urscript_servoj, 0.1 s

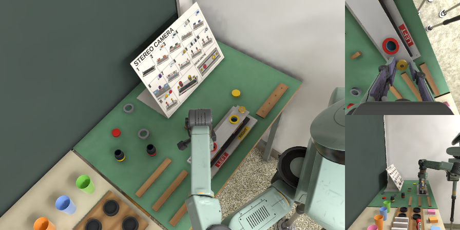R joints -68 109 70 133 62 91 -112, 543 -24 915, 0 0 -100, -68 73 0, 35. Torso joints 589. Base. Camera 323 447 2007, 30 -45 -84, -91 -40 -11
servoj([-1.1910, 1.9078, 1.2143, 2.3189, 1.0870, 1.5862, -1.9478])
rq_move(180)
set_torso([0.589])
set_base([0.000, 0.000, 0.0000])

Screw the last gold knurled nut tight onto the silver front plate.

servoj([-1.1913, 1.9094, 1.2177, 2.3222, 1.0890, 1.5823, -2.4117])
set_torso([0.590])
set_base([0.000, 0.000, 0.0001])
